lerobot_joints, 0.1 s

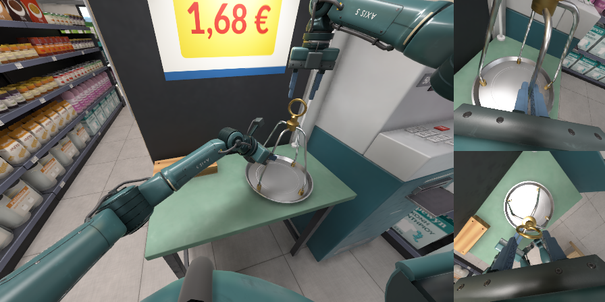R joints 122 34 -109 53 -69 106 43, 559 -312 378, 0 0 -100, -42 -91 0, 50. L joints 62 -7 -62 66 -114 51 -13, 521 -242 165, 20 -79 -58, -95 -29 7, 7. Torso joints 346. Base. Camera 115 -13 527, 78 -11 -61, -14 -99 0
{"right_j1.pos": 122.1, "right_j2.pos": 33.5, "right_j3.pos": -108.8, "right_j4.pos": 53.3, "right_j5.pos": -68.7, "right_j6.pos": 105.8, "right_j7.pos": 42.9, "right_grip.pos": 45, "left_j1.pos": 62.1, "left_j2.pos": -6.8, "left_j3.pos": -62.4, "left_j4.pos": 66.5, "left_j5.pos": -113.8, "left_j6.pos": 50.5, "left_j7.pos": -13.2, "left_grip.pos": 6, "t1.pos": 345.7, "forward.pos": 0.0, "left.pos": 0.0, "turn_left.pos": 0.0}

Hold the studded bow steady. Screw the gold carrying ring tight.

{"right_j1.pos": 120.8, "right_j2.pos": 33.9, "right_j3.pos": -105.6, "right_j4.pos": 53.4, "right_j5.pos": -71.0, "right_j6.pos": 106.8, "right_j7.pos": 13.1, "right_grip.pos": 45, "left_j1.pos": 62.1, "left_j2.pos": -6.8, "left_j3.pos": -62.5, "left_j4.pos": 66.5, "left_j5.pos": -113.8, "left_j6.pos": 50.5, "left_j7.pos": -13.2, "left_grip.pos": 0, "t1.pos": 345.7, "forward.pos": 0.0, "left.pos": -0.1, "turn_left.pos": 0.0}
